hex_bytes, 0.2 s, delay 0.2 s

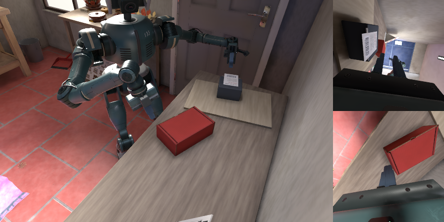R -49 590 644, 34 94 -2, 85 -29 44, 0. L 362 588 1073, -24 11 -96, -13 -99 -8, 24. Base. Camera 742, 1 66 75, 100 -2 0

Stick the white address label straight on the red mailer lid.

800800800800800800FF58338057807CA7F07B9C82800800800
